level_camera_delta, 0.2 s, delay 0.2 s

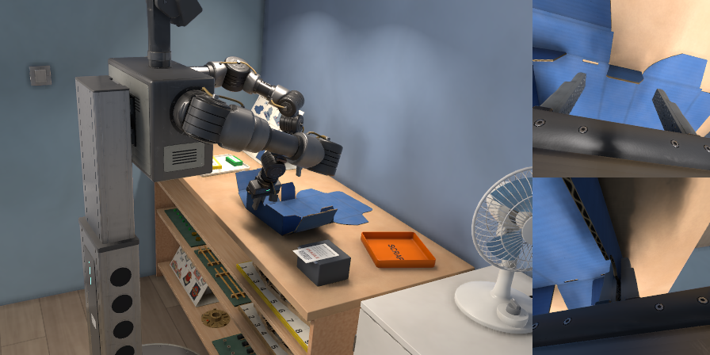R 12 785 1727, -22 91 36, -84 0 -54, 2. L 124 722 1886, 0 100 0, 84 0 54, 94. Base. Camera 1629, 2 36 93, 100 -6 0

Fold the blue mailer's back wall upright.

R500501500500500500498 L507500504500500500500 B500500500
